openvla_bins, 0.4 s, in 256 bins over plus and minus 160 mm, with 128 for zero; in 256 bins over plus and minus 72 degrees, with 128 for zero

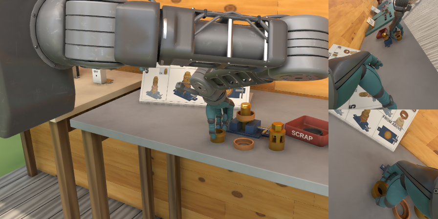R 157 65 1126, 4 94 35, 49 -32 81, 40, tips 16 21 124, 23 75 125, 5 76 124, -10 40 63. L -132 -148 1336, 5 94 34, -96 -5 29, 96, tips 15 12 123, 21 -106 124, 4 -106 125, -13 -107 122. Base. Camera 483, -4 -94 -34

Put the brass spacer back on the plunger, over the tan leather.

128 123 126 128 128 128 64 127 125 131 128 127 128 128 128 129 128 128 124 128 128 128 128 128 128 255 128 128 128 128 128 128 128 128 128 128 128 128 128 128 128
